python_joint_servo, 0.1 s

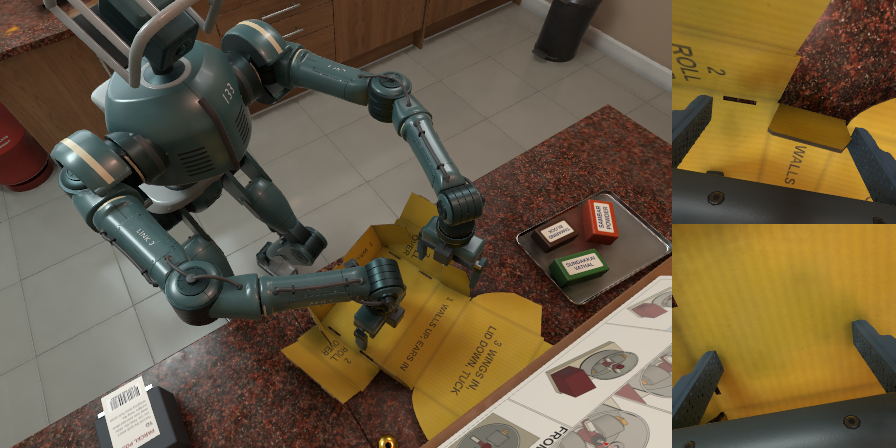R joints 86 8 -95 56 90 -83 48, 571 -47 15, 0 0 -100, 1 100 0, 105. L joints 89 15 -89 51 86 -85 -54, 626 125 66, 10 -1 -100, 100 -1 10, 110. Torso joints 263. Base. Camera 712 -310 849, -37 41 -84, 79 62 -5
right.servo_j([1.506, 0.148, -1.660, 0.985, 1.572, -1.453, 0.845])
right.gripper.move(0.105)
left.servo_j([1.547, 0.259, -1.546, 0.891, 1.497, -1.486, -0.946])
left.gripper.move(0.110)
torso.move(0.263)
base.move(0.000, 0.000, 0.000)

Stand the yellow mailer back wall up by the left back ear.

right.servo_j([1.477, 0.140, -1.671, 0.961, 1.565, -1.427, 0.831])
left.servo_j([1.562, 0.254, -1.531, 0.884, 1.544, -1.581, -0.949])
torso.move(0.261)
